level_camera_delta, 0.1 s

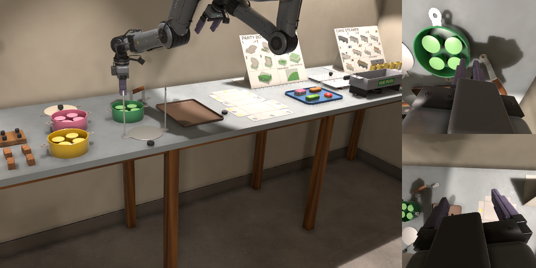R 34 331 1978, -39 83 40, 71 0 70, 94. L -322 572 1714, 0 100 0, -26 0 96, 16. Base. Camera 1469, 2 41 91, 100 -4 0

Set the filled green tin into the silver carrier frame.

R500500499500500500500 L500508500500480500500 B500500500
